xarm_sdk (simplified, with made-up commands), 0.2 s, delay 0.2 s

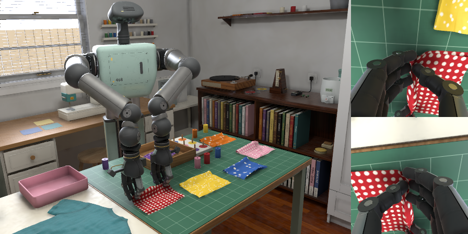R 646 -133 30, -1 1 -100, -95 -32 1, 0, tips 0 -11 144, 23 -1 145, 0 6 147, -23 -1 145. L 600 -6 30, 1 -3 -100, 94 33 0, 0, tips 0 13 144, 23 1 145, 0 -4 147, -23 2 145. Base. Camera 1705 -365 624, -90 35 -27, 37 93 -4
right.set_servo_cartesian([645.6, -132.9, 29.9, 179.7, 1.0, -71.3])
right.set_gripper_position(0)
right.move_thumb(0.0, -10.6, 144.2)
right.move_index(23.0, -0.8, 144.6)
right.move_middle(0.0, 5.6, 147.5)
right.move_ring(-23.0, -1.1, 144.9)
left.set_servo_cartesian([599.8, -6.0, 30.2, 180.0, 1.7, 109.1])
left.set_gripper_position(0)
left.move_thumb(0.0, 13.1, 144.0)
left.move_index(23.0, 1.2, 145.0)
left.move_middle(0.0, -3.9, 146.7)
left.move_ring(-23.0, 1.8, 144.7)
base.move(0.0, 0.0, 0.0)

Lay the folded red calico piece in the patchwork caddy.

right.set_servo_cartesian([653.0, -129.7, 42.8, 179.6, 1.7, -71.3])
right.move_thumb(0.0, -3.7, 141.3)
right.move_index(23.0, -1.0, 144.6)
right.move_middle(0.0, -1.0, 145.1)
right.move_ring(-23.0, -1.4, 144.7)
left.set_servo_cartesian([606.8, -4.9, 43.4, 180.1, 2.4, 109.1])
left.move_thumb(0.0, 7.4, 141.9)
left.move_index(23.0, 2.2, 145.0)
left.move_middle(0.0, 1.6, 144.5)
left.move_ring(-23.0, 2.3, 144.6)
base.move(0.1, 0.1, 0.0)
